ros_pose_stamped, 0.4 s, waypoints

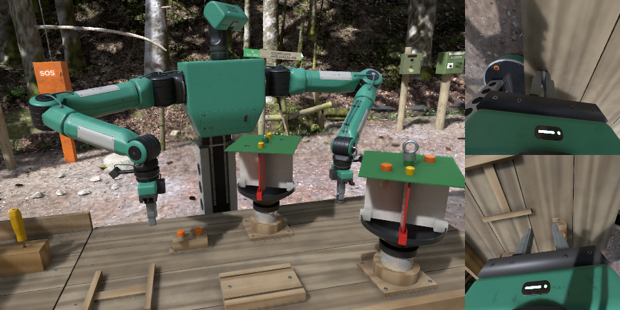R 484 -348 932, 0 0 -100, -99 14 0, 41. L 356 394 811, 0 0 -100, 97 -24 0, 6. Base. Camera 1353 -361 1368, -91 28 -29, 30 95 -4
right_pose: {position: {x: 0.4842, y: -0.3479, z: 0.9316}, orientation: {x: 0.656, y: -0.755, z: 0.000, w: 0.001}}
right_gripper: {position: 0.0408}
left_pose: {position: {x: 0.3562, y: 0.3937, z: 0.8114}, orientation: {x: -0.789, y: -0.615, z: -0.002, w: 0.000}}
left_gripper: {position: 0.0065}
base: {forward: 0.0000, left: 0.0000, turn_left: 0.000}

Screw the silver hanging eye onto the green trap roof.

left_pose: {position: {x: 0.3580, y: 0.3927, z: 0.8476}, orientation: {x: -0.737, y: -0.676, z: -0.001, w: 0.001}}
left_gripper: {position: 0.0000}
